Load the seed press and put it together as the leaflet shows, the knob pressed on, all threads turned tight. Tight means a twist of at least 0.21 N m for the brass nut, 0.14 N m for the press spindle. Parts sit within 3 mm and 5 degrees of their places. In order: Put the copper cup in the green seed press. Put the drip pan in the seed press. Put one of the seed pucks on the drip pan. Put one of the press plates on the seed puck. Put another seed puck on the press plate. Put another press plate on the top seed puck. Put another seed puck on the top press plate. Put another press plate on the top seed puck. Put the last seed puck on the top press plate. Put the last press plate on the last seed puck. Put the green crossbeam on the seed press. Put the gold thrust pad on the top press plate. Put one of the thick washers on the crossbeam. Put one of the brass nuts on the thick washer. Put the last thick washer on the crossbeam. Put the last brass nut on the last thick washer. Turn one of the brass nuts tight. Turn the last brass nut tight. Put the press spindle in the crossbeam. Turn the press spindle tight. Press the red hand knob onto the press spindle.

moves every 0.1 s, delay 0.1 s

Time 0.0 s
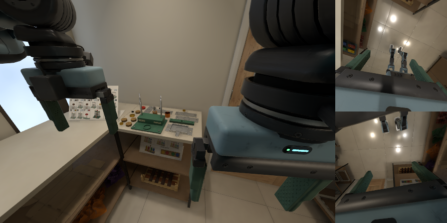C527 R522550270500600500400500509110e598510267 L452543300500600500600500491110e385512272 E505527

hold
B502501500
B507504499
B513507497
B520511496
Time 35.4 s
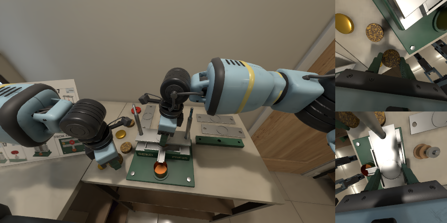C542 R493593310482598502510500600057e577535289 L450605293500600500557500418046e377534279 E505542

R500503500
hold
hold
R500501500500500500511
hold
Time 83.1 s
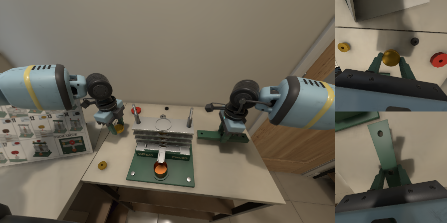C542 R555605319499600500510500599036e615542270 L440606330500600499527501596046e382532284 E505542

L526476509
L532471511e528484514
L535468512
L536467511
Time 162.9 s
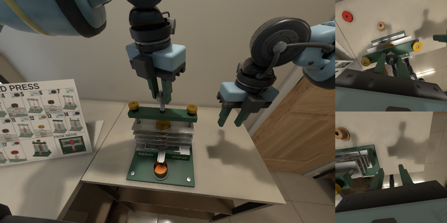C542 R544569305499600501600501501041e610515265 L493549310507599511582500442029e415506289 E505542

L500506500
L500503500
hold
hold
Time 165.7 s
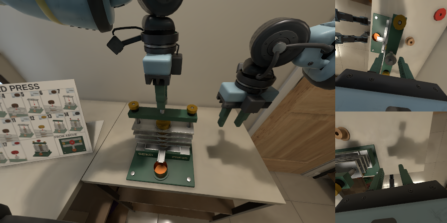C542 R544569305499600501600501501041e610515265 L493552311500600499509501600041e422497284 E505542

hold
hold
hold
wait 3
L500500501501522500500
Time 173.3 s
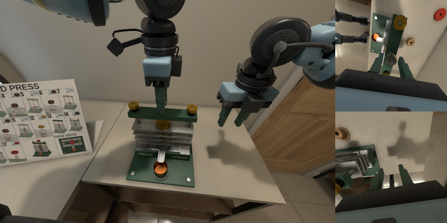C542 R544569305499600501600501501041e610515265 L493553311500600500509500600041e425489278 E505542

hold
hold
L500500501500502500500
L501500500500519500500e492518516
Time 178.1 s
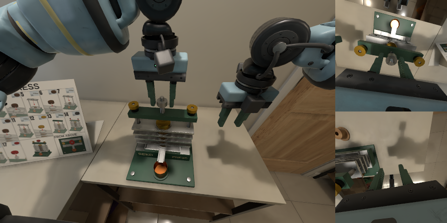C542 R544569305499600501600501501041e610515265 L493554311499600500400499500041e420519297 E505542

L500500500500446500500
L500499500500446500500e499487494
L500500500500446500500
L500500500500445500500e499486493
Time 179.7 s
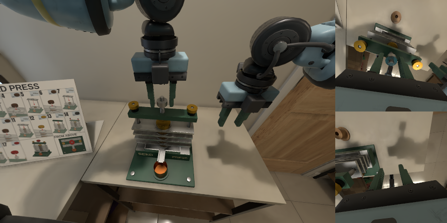C542 R544569305499600501600501501041e610515265 L493554310500600499599500514041e422495282 E505542

L500500500500448500500e503495497
L501500500500448500500e501499500
L500500501500448500500e501501501
L500500500500449500500
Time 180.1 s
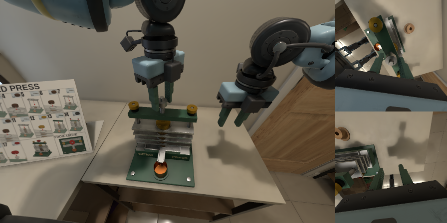C542 R544569305499600501600501501041e610515265 L493554310500600499559500580041e423492280 E505542

L500500500500462500500
L500500499500483501500
L500500500
L500500500500500500479
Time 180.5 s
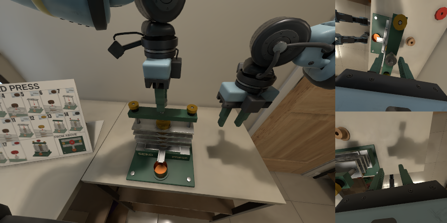C542 R544569305499600501600501501041e610515265 L493554310500600499509501600041e424490279 E505542

L500500500
hold
hold
hold
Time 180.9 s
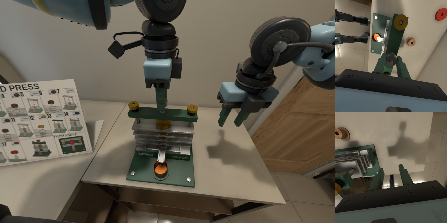C542 R544569305499600501600501501041e610515265 L493554310500600499509501600029e424490279 E505542

L501500500500515500500e494512511
L501500500500537500500e487533527
L501500500500550499500e487538528
L500500500499554499500
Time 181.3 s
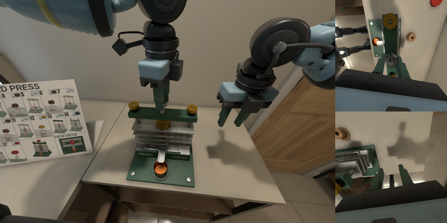C542 R544569305499600501600501501041e611515265 L493554310499600500543501590029e422497284 E505542

L500500500499555499500
L500499500499555499500e497515509
L500499500499553499500
L500499500499552499500e499512507
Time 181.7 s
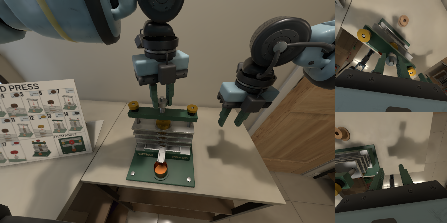C542 R544569305499600501600501501041e611515265 L493554310499600500596501529029e420506290 E505542

L500499500499553499500e500507504
L500499500500554499500
L500499500500554499500
L500499500500554500500e501511506
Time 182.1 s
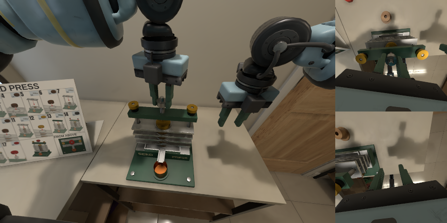C542 R544569305499600501600501501041e610515265 L493554310499600500588500452029e419511293 E505542

L500499500500554499500
L500499500499555499500
L500499500500555500500e502511505
L500499500500554500500
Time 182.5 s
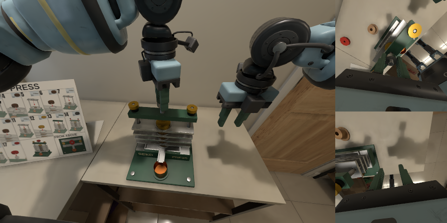C542 R544569305499600501600501501041e610515265 L493555310500600500524500403029e420517296 E505542

L500499500500554500500e501510504
L500499500500555500500
L500499501500555500500
L500499501500554500500e502508503
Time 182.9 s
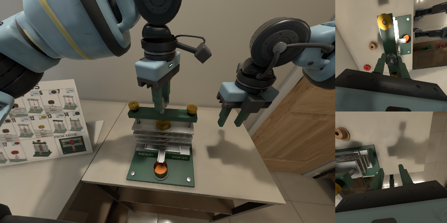C542 R544569305499600501600501501041e610515265 L493555311499600500445500416029e421522298 E505542

L501499500500554500500
L501499500500553500500e499498499
L501499500500552500500
L501499500500552500500e501503501
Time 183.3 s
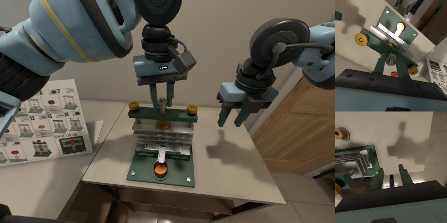C542 R544569305499600500600501501041e611515265 L493555311499600500402499482029e422524299 E505542

L501499501500552500500e500497499
L501499500500552500500e498495498
L501499500500552500500
L501499500500553500500
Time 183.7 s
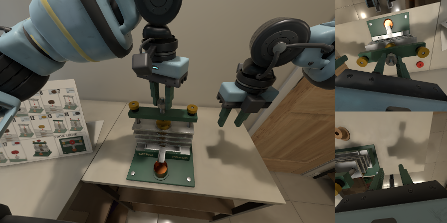C542 R544569305499600501600501501041e611515265 L493555311499600500417500556029e422524299 E505542

L501499500500547499500e502506502
L501499500500527499500
L501499500500509500500
hold
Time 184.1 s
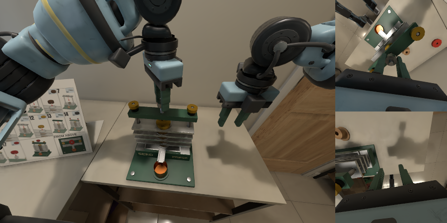C542 R544569305499600501600501501041e611515265 L493555310499600500458500591029e422527300 E505542

hold
L501499500500499500512
hold
L500499500
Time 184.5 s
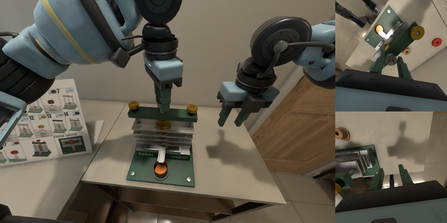C542 R544569305499600501600501501041e611515265 L493554310499600500458500591040e422527300 E505542

hold
L499500500500493500500e498497499
L500501500500473500500e496489496
L500501500500454500500
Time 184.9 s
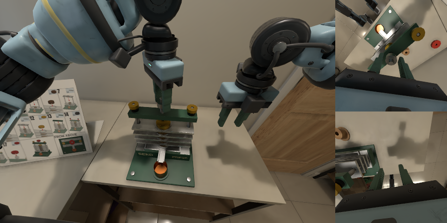C542 R544569305499600501600501501041e611515265 L493555311499600500450500586041e422527300 E505542

L500500500499447500500
L500499500500446500500e497489496
L500500500500446500500
L500500500500446500500e497488495
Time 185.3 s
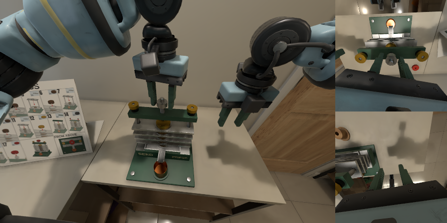C542 R544569305499600501600501501041e610515265 L493555311500600500403500525041e421522298 E505542

L500501501500445500500
L500499500500445500500e498487494
L500499500500446500500
L499500500500446501500e499487494
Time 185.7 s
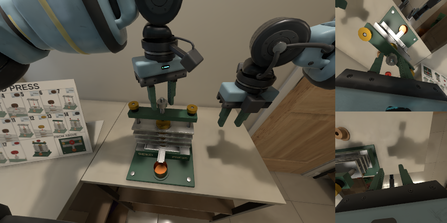C542 R544569305499600501600501501041e610515265 L493555311500600500416500446041e420516296 E505542

L500500500500445500500
L500500500500446500500e499487493
L500500500500446500500
L500500500500445500500e500486492
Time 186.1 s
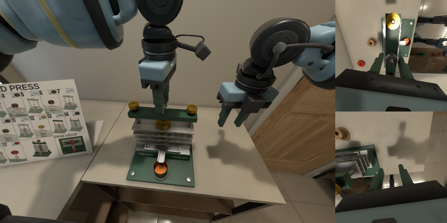C542 R544569305499600500600501501041e610515265 L493555311500600500482500402041e419511293 E505542

L500500500500446500500
L500500499500446500500e501486492
L500500499500446500500
L500500500500446500500e502485490
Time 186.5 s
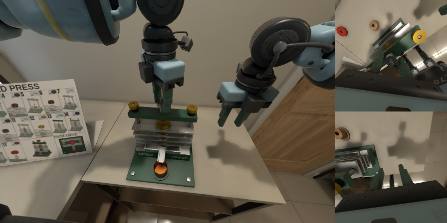C542 R544569305499600501600501501041e610515265 L493555310500600500560500420041e420505290 E505542

L500500500499446500500
L500499500500445500500e504484489
L500500500500445500500
L500500500500446500500e505484488
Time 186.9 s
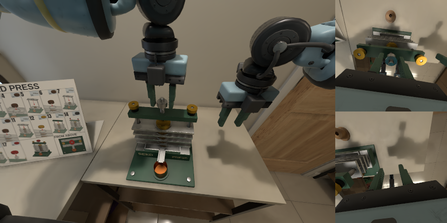C542 R544569305499600501600501501041e610515265 L493555310500600500600500490041e421499285 E505542

L500500500500447500500
L500500500501448500500
L500500500500449500500e502497497
L500500500500448500500e501500500
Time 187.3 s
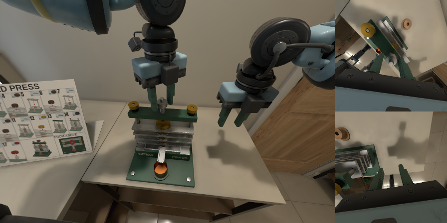C542 R544569305499600501600501501041e610515265 L493555310500600500576500565041e423492280 E505542

L500500501500448500500e501499500
L500500500500451500500
L500500500500468500500
hold
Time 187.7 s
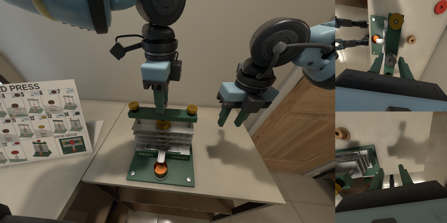C542 R544569305499600501600501501041e610515265 L493555310500600499514501599041e424492280 E505542

L500500500500498500500
L500500500500500500479
hold
hold
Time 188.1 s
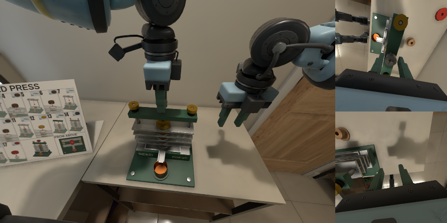C542 R544569305499600501600501501041e611515265 L493555310500600499509501600031e424491279 E505542

hold
L501500500500503500500
L501500500500521500500e493517514
L501500500500542500500
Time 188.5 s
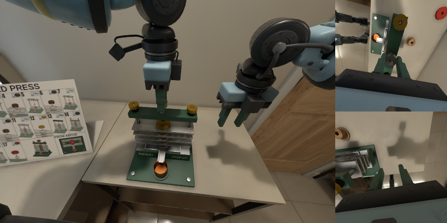C542 R544569305499600501600501501041e611515265 L493555310500600499515501599029e424491279 E505542

L500500500500552499500
L500500500500554499500
L500500500500555499500
L501500500499554499500e497515510
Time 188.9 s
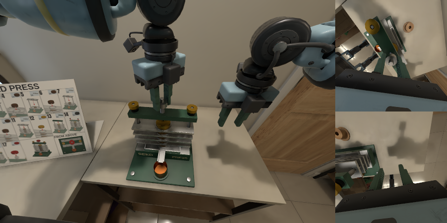C542 R544569305499600501600501501041e610515265 L493555310499600500580501561029e420500286 E505542

L501500500499554500500
L500500500500554499500
L500500500500555499500e498514508
L500500500500555500500
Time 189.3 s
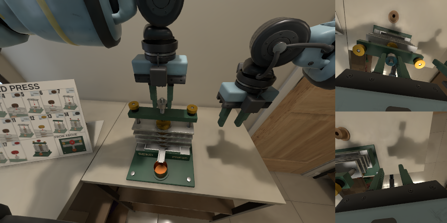C542 R544569305499600501600501501041e610515265 L493555310500600500599500483029e419507291 E505542

L500500500500554500500
L500500500499554500500e500512506
L500499500499554500500
L500499500500555500500
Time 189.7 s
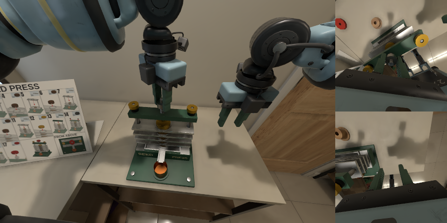C542 R544569305499600501600501501041e610515265 L493555310499600500554500416029e419513294 E505542

L500499500500555499500e501513506
L500499500499554500500
L500499500500554500500e502509504
L500499500500554499500
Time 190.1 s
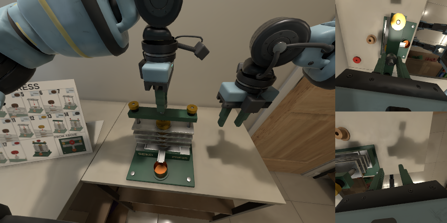C542 R544569305499600501600501501041e610515265 L493556311499600500476500403029e420519297 E505542

L500499501499555500500
L500499501500555500500e503510504
L500499501500554499500
L501499501500554500500e502506502
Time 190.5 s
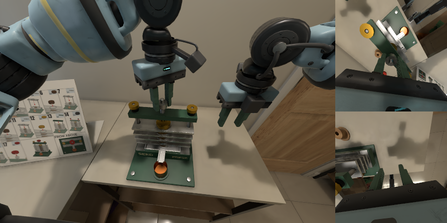C542 R544569305499600501600501501041e610515265 L493556311499600500412499452029e421524299 E505542

L501499501500554500500e500497499
L501499501500553499500e499497499
L501499501500552499500
L501499501500552499500e501503501
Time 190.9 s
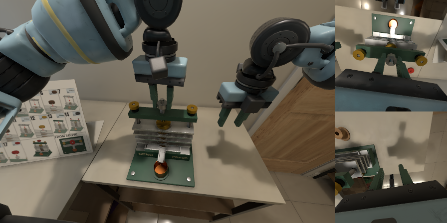C542 R544569305499600501600501501041e611515265 L493556311499600500405499530029e421525299 E505542

L501499500500552499500
L501499500500553499500e502506502
L501499500500538499500
L501499500500516499500
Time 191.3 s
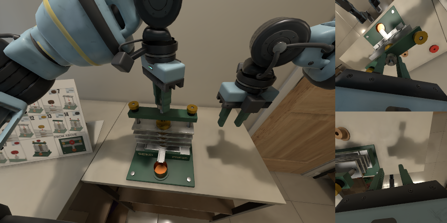C542 R544569305499600501600501501041e611515265 L493556310499600500452500588029e422527300 E505542

hold
hold
L501499500500500499512
hold
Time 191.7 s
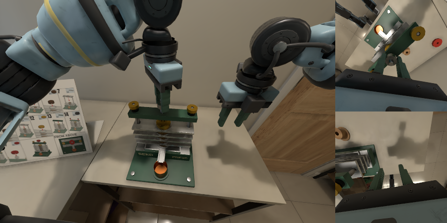C542 R544569305499600501600501501041e611515265 L493556310499600500458500591029e422528300 E505542

hold
hold
L500500500500494500500e498494498
L500500500499475500500e498487496
